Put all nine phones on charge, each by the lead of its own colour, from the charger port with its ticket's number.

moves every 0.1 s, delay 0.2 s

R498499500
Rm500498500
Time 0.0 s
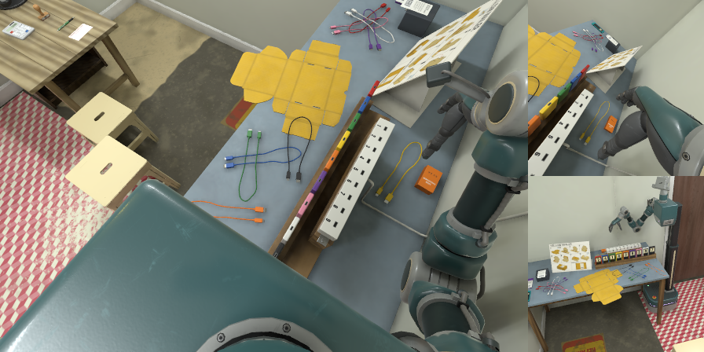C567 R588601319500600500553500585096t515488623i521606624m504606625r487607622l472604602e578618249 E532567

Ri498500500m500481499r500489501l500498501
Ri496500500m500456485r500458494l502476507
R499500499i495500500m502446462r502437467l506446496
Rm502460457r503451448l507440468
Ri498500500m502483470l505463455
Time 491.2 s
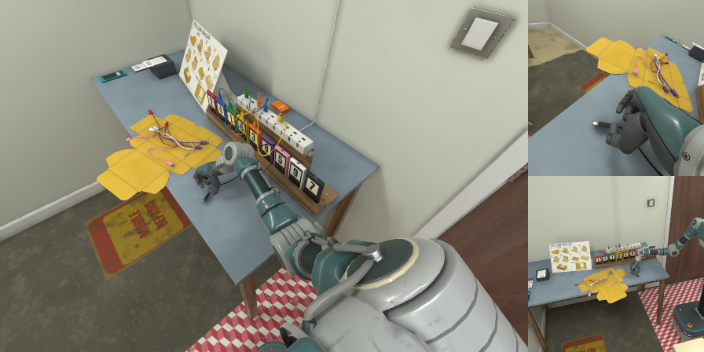C550 R451667377484596475417500555010t518529606i518565608m506543574r490540566l478539560e521623307 E461550

R512499520507486496500t500504498i501496498m500500499r500500499l501501499
R507510510506489497500t500499500i500500501m500501500r500500501l501500500
R502517500
R499517494502498500500t500498501m500500501r500500501
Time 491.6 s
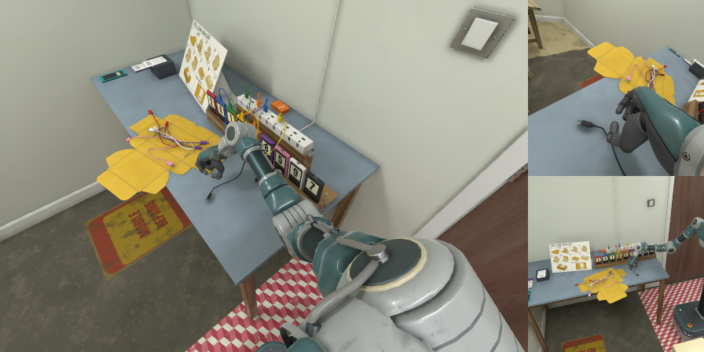C550 R456662385492598482408500540004t518533605i518561607m506543574r490540565l479539559e521617315 E461550

R498512493
hold
R500500499
hold
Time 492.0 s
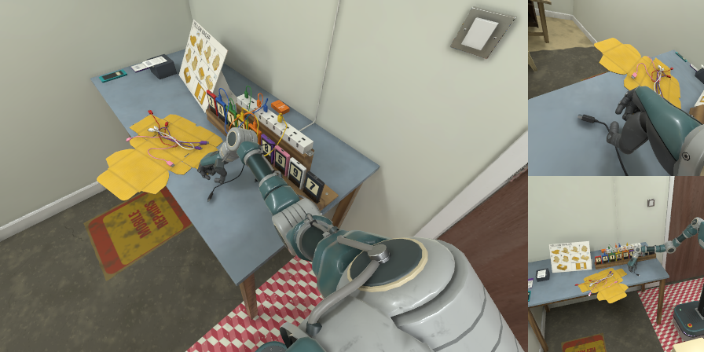C550 R455668385493598484407500537007t518531606i518563608m506543574r490540566l479539560e521618314 E461550

hold
hold
hold
hold
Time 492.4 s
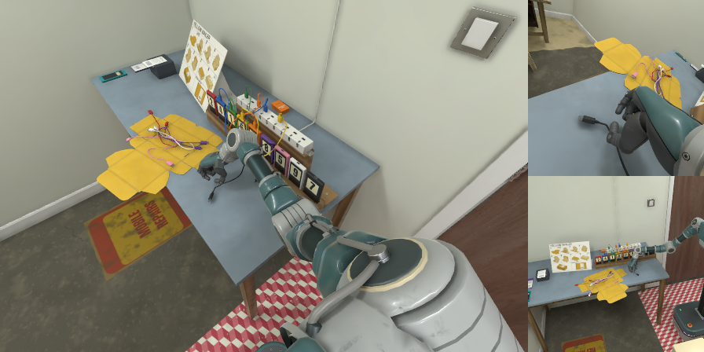C550 R456668385493598484407500537007t518531606i518563608m506543574r490540566l479539560e521618314 E461550

hold
R500501488
R500504478500501499500
R501508470500502499500
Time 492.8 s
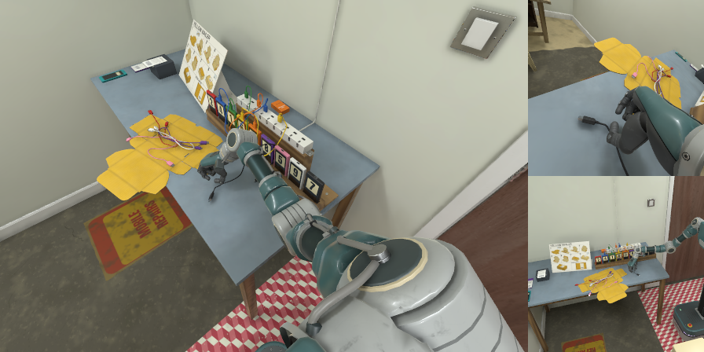C550 R456668384493598484407499537007t518531606i518563608m506543574r490540566l479539560e522619313 E461550

R501509471500502500500
R500513478
R499513488
R496509497
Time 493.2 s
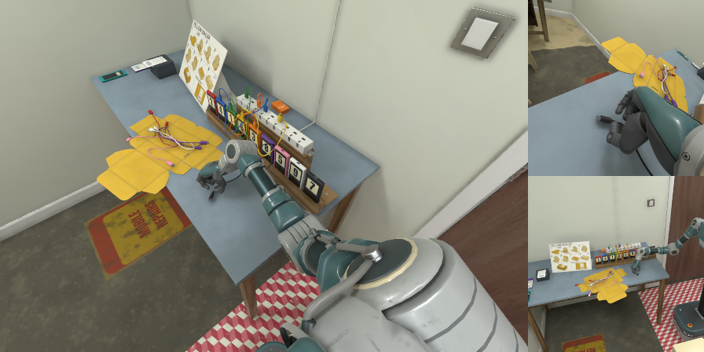C550 R456671374493599484408500539007t518531606i518563608m506543574r490540566l479539560e526626304 E461550

R493503501
R492499502
R493497502
R494497501
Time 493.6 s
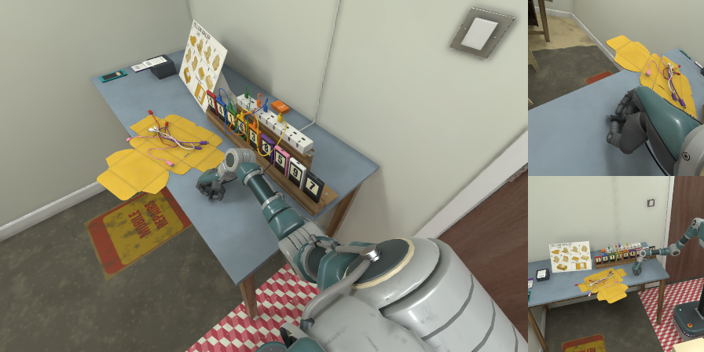C550 R454675373493598484408500539007t518531606i518563608m506543574r490540566l479539560e524625304 E461550

R495496502
R498493507
R500491514
R502489519500499500500
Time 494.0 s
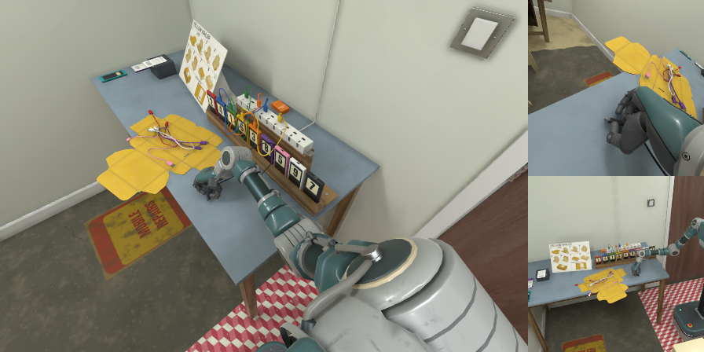C550 R452674374493598484408500539007t518531606i518563608m506543574r490540566l479539560e522624306 E461550

R502488522500498500500
R502489520
R501491515500499500500
R501494508
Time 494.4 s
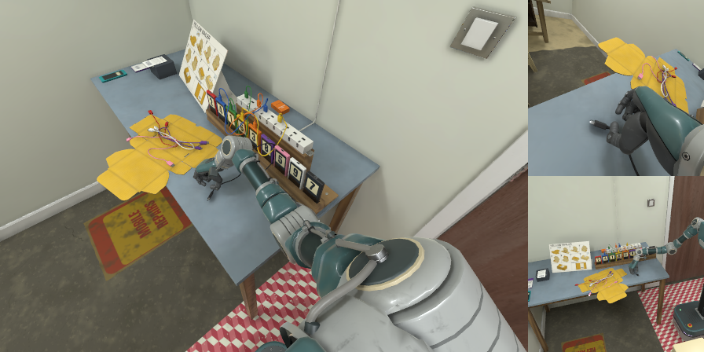C550 R452670383493598484407500538007t518531606i518563608m506543574r490540566l479539560e519618313 E461550

hold
hold
hold
hold
